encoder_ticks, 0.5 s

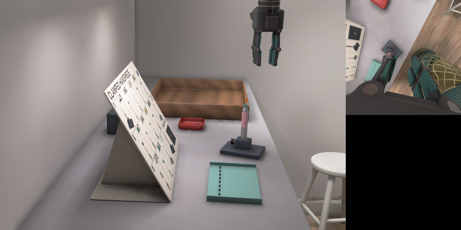R joints 170 52 13 130 -60 -68 139, 519 -355 283, 0 -1 -100, -99 12 0, 36. Torso joints 644. Camera 1080 919 497, -21 -94 -28, -98 21 2
3978,2645,2196,3528,1361,1277,3631,36,644

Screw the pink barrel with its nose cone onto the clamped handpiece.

done
